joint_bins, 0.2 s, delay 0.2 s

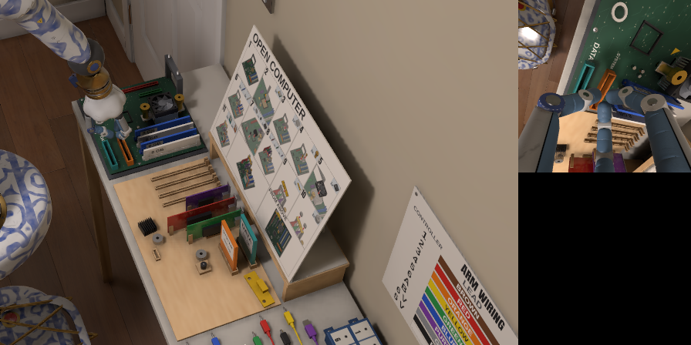R joints -44 21 -22 132 12 19 17, 411 138 75, 18 1 -98, 98 -8 18, 7, tips 0 -13 145, 9 5 143, -9 5 144. Torso joints 522. Base. Camera 121 -1083 1516, 29 55 -78, 91 -40 6

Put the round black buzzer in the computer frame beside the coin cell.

158 127 129 123 131 139 102 33 128 128 128 128 128 128 128 128 128 128 128 128 128
